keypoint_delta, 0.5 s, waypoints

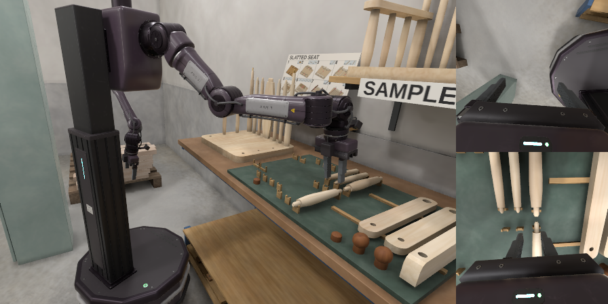R 333 309 710, 14 99 0, 53 -7 -84, 36. L -534 588 1330, -19 97 13, 58 22 -79, 110. Base. Camera 1162, 1 32 95, 100 -3 0

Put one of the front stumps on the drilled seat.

R501506473480497507475505503 L500500500500500501499501501 B500500500
